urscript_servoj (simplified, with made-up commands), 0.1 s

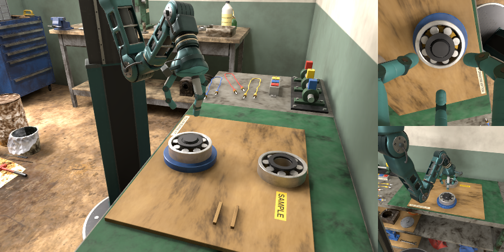R joints -30 14 125 -16 -102 -163, 422 160 189, -1 0 -100, -100 -7 1, 75, tips 0 -46 152, 40 23 152, -40 23 153. Torso joints 782. Base. Camera 1130 -70 502, -85 27 -46, 31 95 -1
servoj([-0.5156, 0.2453, 2.1870, -0.2822, -1.7828, -2.8488])
rq_move(126)
set_thumb([0.000, -0.046, 0.152])
set_index([0.040, 0.023, 0.152])
set_middle([-0.040, 0.023, 0.153])
set_torso([0.782])
set_base([0.000, 0.000, 0.0000])

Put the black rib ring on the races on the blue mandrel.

halt
